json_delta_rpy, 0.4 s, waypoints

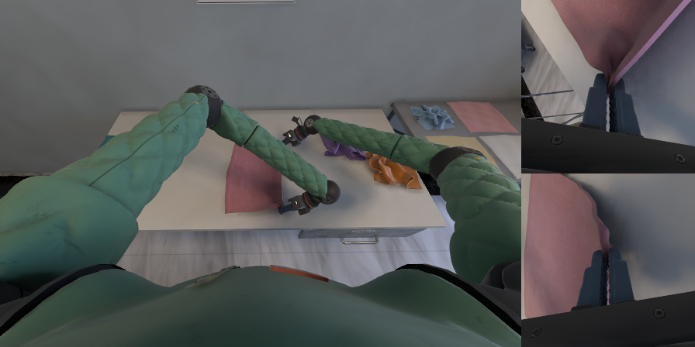R 801 -99 831, 1 71 -71, 49 -62 -61, 5. L 442 -95 830, -5 71 -70, 36 -64 -68, 5. Base. Head 0 56. Camera 137 -5 1578, 55 0 -84, 0 -100 0

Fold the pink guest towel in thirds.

{"right": {"position": {"x": 0.0, "y": 1.8, "z": 0.2}, "rotation": {"roll": 0.2, "pitch": 0.0, "yaw": 0.0}, "grip": 0.02}, "left": {"position": {"x": 0.0, "y": 3.0, "z": -0.3}, "rotation": {"roll": 0.1, "pitch": 0.0, "yaw": 0.1}, "grip": 0.03}}
